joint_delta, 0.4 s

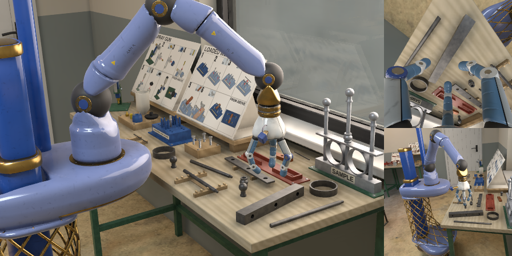R joints 43 36 4 96 -3 48 -141, 438 -316 124, 0 0 -100, -23 97 0, 58, tips 0 -47 147, 28 16 147, -28 16 147. Torso joints 526. Base. Camera -398 -1481 710, 44 84 -31, 88 -47 -5

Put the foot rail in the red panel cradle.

R490520498521491454511501t500500500i500500500m500500500
